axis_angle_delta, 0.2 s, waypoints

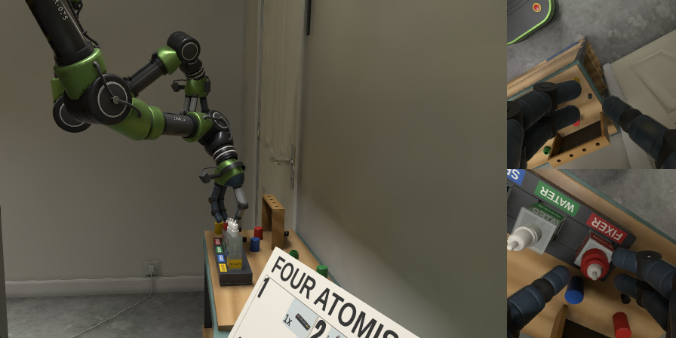R 497 79 927, 1 0 -100, -58 82 -1, 34, tips 0 -26 145, 12 25 146, -12 25 146. L 424 341 1141, 0 0 -100, 58 82 0, 17, tips 0 18 145, 12 -17 147, -12 -16 146. Base. Camera 370 -1088 1251, 16 97 -16, 99 -15 3

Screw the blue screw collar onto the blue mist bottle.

right position: 1.4 -1.4 3.8; rotation: -0.02 0.05 1.00 7.0; gripper: 3.4; thumb: 0.0 0.0 0.0; index: 0.0 0.0 0.0; middle: 0.0 0.0 0.0
left position: 0.0 0.0 0.0; gripper: 1.7; thumb: 0.0 -0.1 0.0; index: 0.0 0.0 0.0; middle: 0.0 0.0 0.0
base: 0.0 0.0 0.0
